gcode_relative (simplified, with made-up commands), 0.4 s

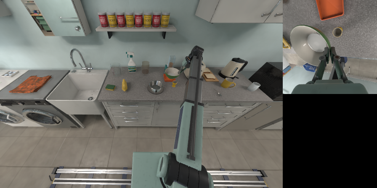R 822 -205 207, 6 32 -95, -15 -94 -32, 5. Base. Head 0 48. Camera 34 171 761, 67 1 -74, 1 -100 0

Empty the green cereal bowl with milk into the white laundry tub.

G91 G1 X11.8 Y75.7 Z4.3 A-0.1 B0.1 C5.1 S0.1
